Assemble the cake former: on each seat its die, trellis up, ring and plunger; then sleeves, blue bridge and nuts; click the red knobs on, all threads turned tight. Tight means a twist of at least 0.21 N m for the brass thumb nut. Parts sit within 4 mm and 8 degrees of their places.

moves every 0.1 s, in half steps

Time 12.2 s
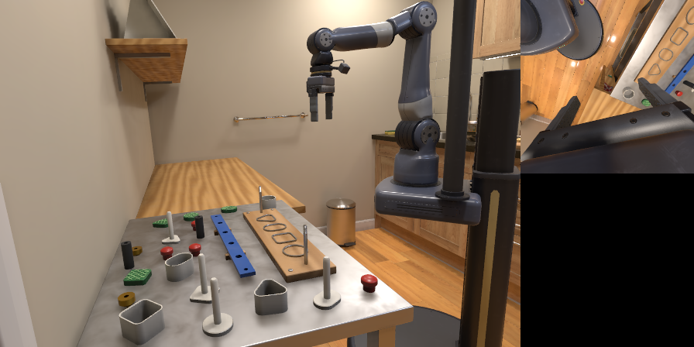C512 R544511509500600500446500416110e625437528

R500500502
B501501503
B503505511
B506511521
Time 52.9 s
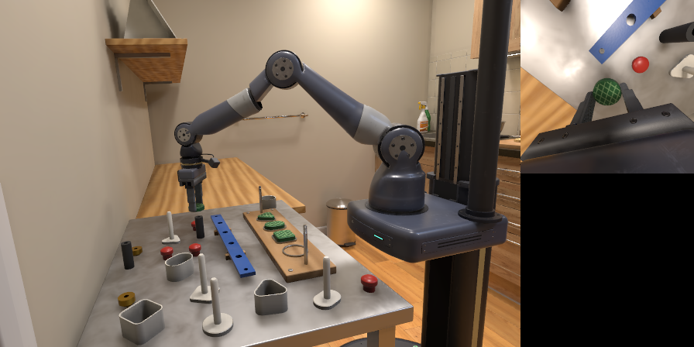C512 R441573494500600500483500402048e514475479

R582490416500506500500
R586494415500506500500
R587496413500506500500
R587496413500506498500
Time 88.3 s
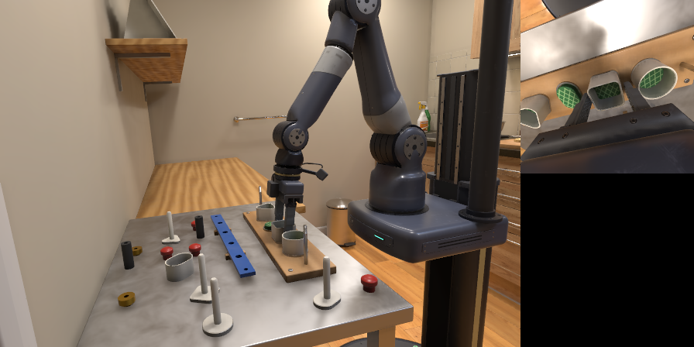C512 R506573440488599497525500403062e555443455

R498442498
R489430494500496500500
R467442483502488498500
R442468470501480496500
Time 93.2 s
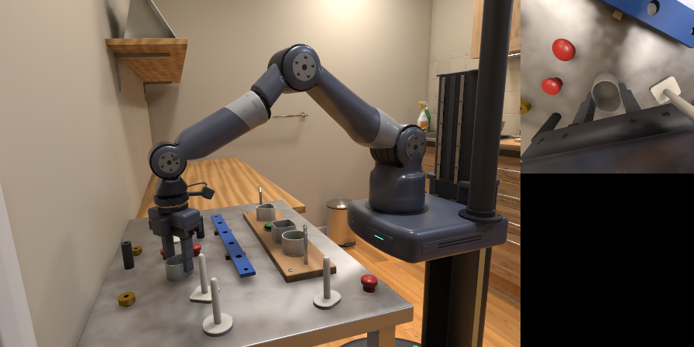C512 R448580411500600501583500444044e516479436

R502484502
R502466502
R502440502
R502418502
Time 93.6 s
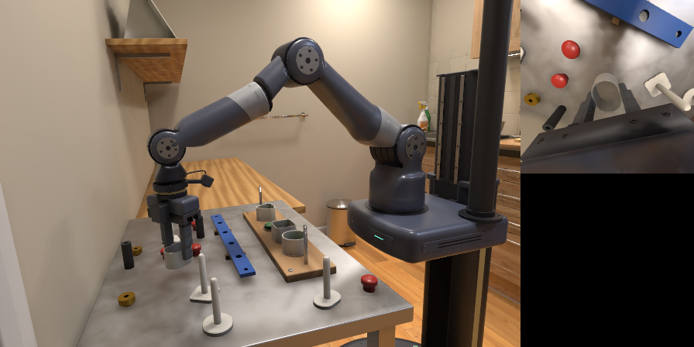C512 R448571411500600501583500444044e518476437

R505408505500502500500
R510412510500504500500
R529436528500512500500
R552466548500520500500
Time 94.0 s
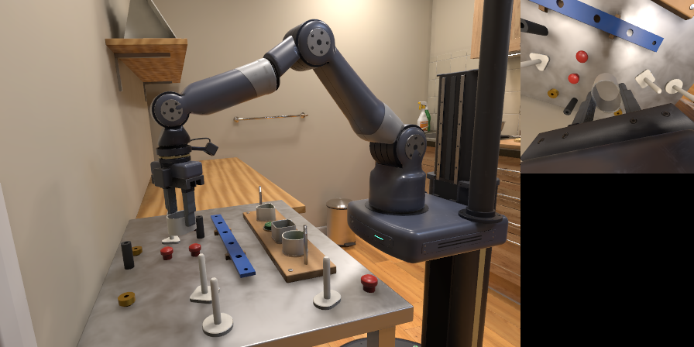C512 R452555415500600501579500438044e524466440

R570490566500526500500
R583506578500530500500
R588514583500534498500
R590516584500534498500
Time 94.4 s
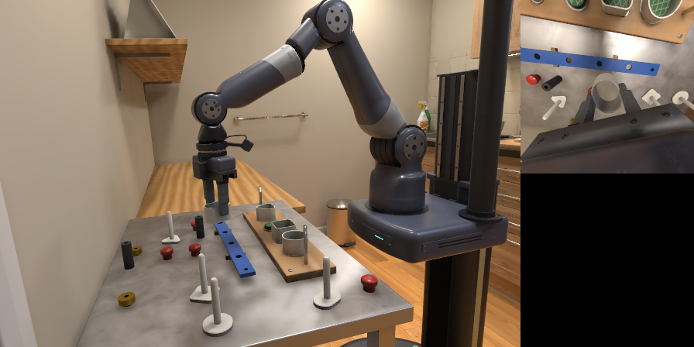C512 R470557431500600500562500422044e537454449

R590516584500534498500
R590514583502534500500
R590516584502536500500
R588516581500534500500
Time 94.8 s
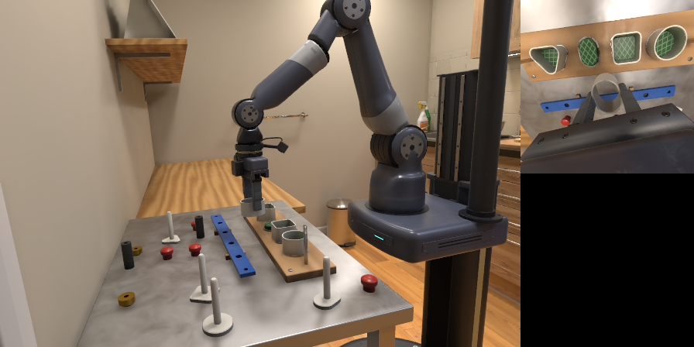C512 R490561449500600500539500408044e549445458

R575522569500528498500
R562528556502522498500
R536530535502514500500
R518524517
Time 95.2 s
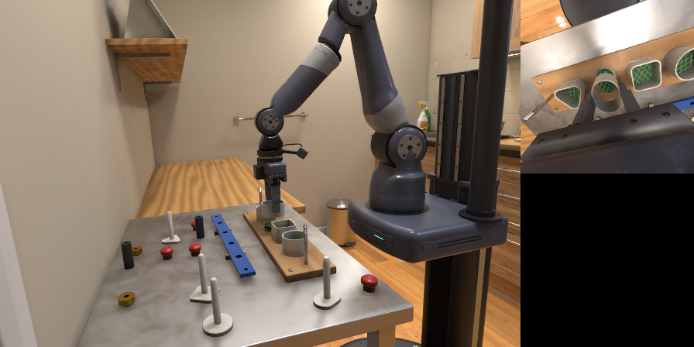C512 R501567459500600500526500403044e555443462

R506512507500502500500
R502504502
R500500500
hold
hold
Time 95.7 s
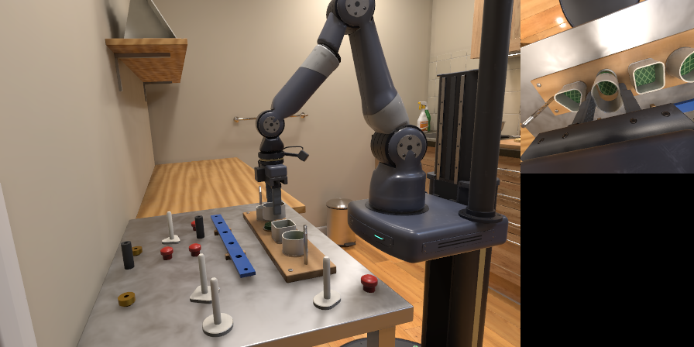C512 R502568459501600500525500403044e554443462

hold
R500500500
R500502500
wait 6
R498508502
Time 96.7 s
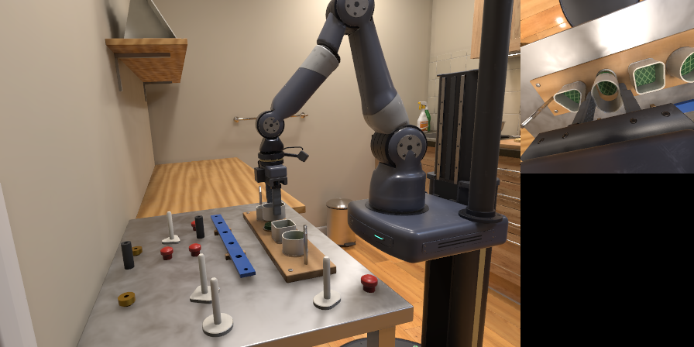C512 R502568459501600500525500403044e553443462

R498518502
R500522500
R502520500
R502518500
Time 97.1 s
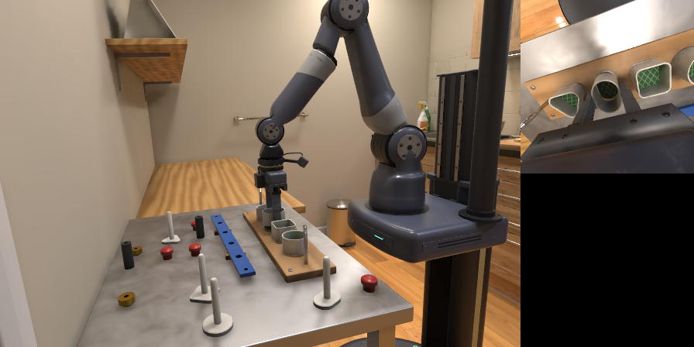C512 R501572459501600500525500403044e549445462

R500516502
R500510502
hold
R500500500
hold
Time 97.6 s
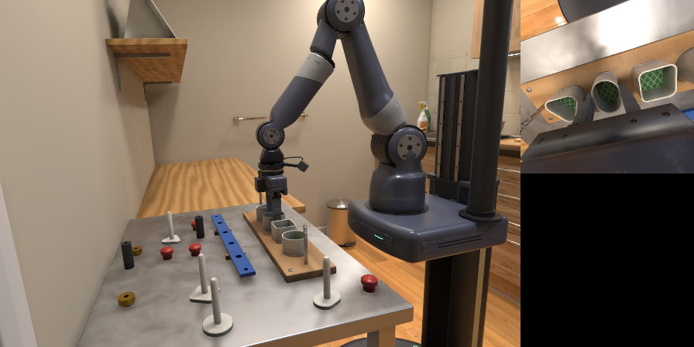C512 R501575459501600500525500403044e548446462

R500500500500500500510
hold
hold
hold
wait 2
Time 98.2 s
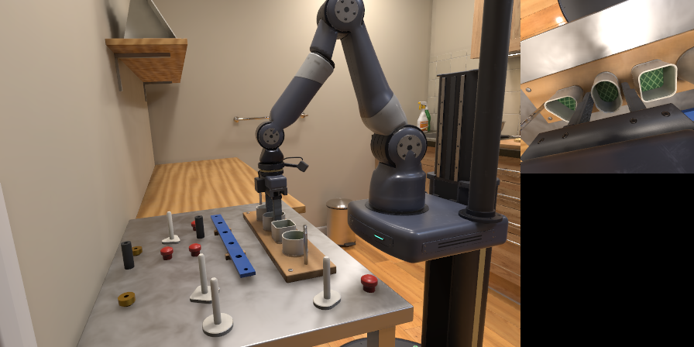C512 R501575459501600500525500403054e547446462

R500484502
R500466500
R494446499
R480434500500502500500
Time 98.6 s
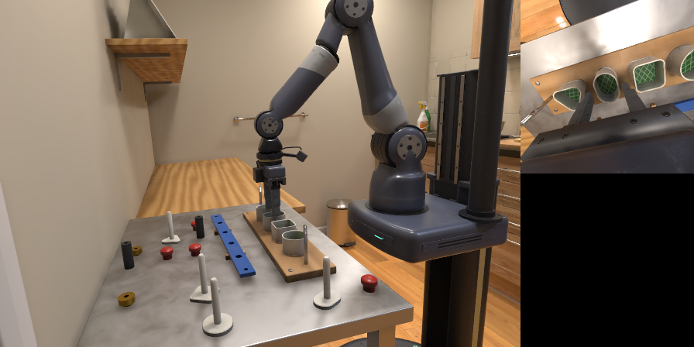C512 R500566459501600500525500403054e553444462

R451446499500506500500
R419466495500508500473
R392484495500508500500
R382494493500508500500
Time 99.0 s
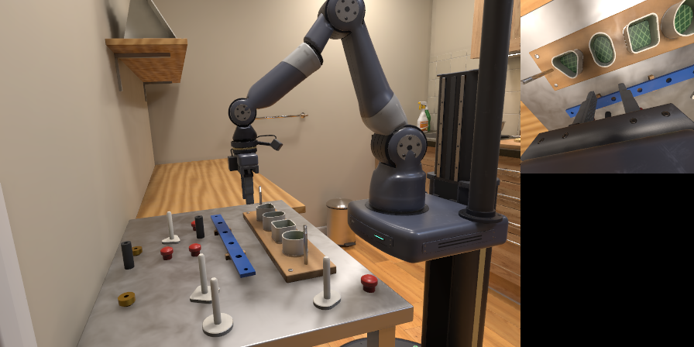C512 R485559458501600500520500402043e548446462

R375500493500510500500
R375500493500510500500
R378498494500510502500
R380498494498510502500
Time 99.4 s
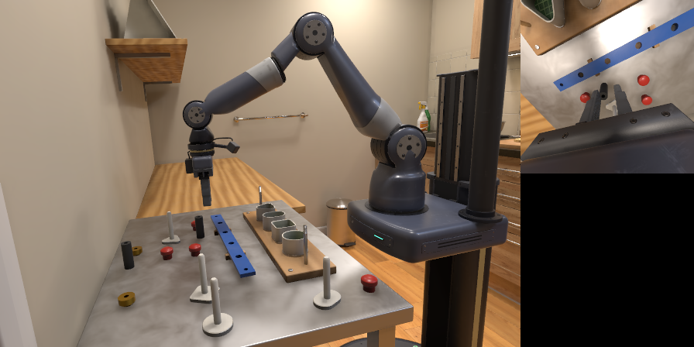C512 R454559457501600501512500401027e529458461

R382498495498510502500
R389498496500510502500
R417498496500508502500
R448498497
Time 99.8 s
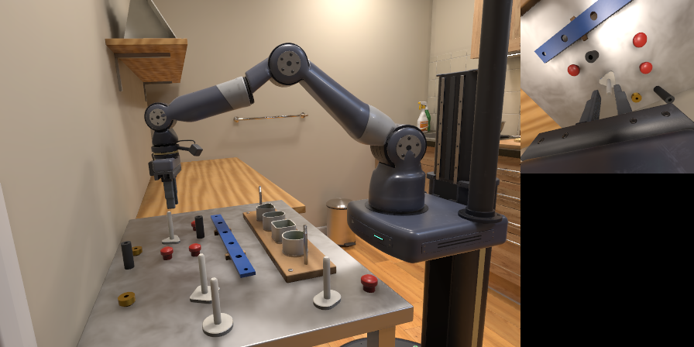C512 R433559456501600500506500400027e514474460

R475496499
hold
hold
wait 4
R502496502
